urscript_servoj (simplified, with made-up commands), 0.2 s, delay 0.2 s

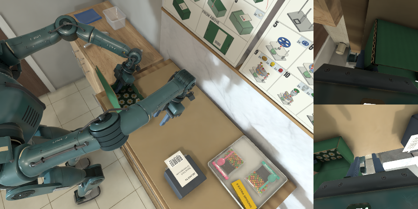R joints 105 14 -126 38 -49 109 12, 546 -223 135, -45 -3 -89, 9 -100 -1, 36. L joints 97 8 -123 56 -38 96 43, 453 70 42, -62 -5 -79, 9 -100 0, 9. Torso joints 357. Base. Camera 354 -522 815, 27 46 -85, 88 -47 2
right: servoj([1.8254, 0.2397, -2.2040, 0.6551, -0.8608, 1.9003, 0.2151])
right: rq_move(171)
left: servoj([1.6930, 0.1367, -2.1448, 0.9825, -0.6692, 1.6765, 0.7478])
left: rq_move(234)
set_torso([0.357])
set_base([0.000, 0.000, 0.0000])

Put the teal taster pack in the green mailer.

right: servoj([1.8353, 0.2722, -2.2116, 0.6700, -0.8808, 1.8747, 0.1826])
left: servoj([1.7475, 0.1412, -2.1237, 1.0039, -0.6427, 1.7035, 0.7804])
left: rq_move(205)
set_base([0.000, 0.000, 0.0006])
